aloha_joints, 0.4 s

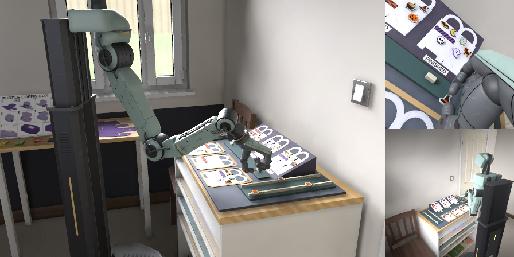R joints 25 22 101 25 -92 -36, 645 -157 40, 3 0 -100, 95 31 3, 7, tips 22 37 129, 24 73 131, 8 52 82, -13 49 73. Torso joints 601. Base. Camera 495 -1429 619, -7 95 -30, 100 7 -2
[0.444, 0.386, 1.761, 0.435, -1.613, -0.625, 0.06, 0.022, 0.037, 0.129, 0.024, 0.073, 0.131, 0.008, 0.052, 0.082, -0.013, 0.049, 0.073, 0.601, 0.000, 0.000, 0.000]

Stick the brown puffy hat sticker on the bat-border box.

[0.366, 0.192, 2.055, 0.395, -1.698, -0.520, 0.03, 0.022, 0.039, 0.128, 0.024, 0.071, 0.130, 0.008, 0.052, 0.083, -0.013, 0.049, 0.073, 0.601, 0.000, 0.000, 0.000]
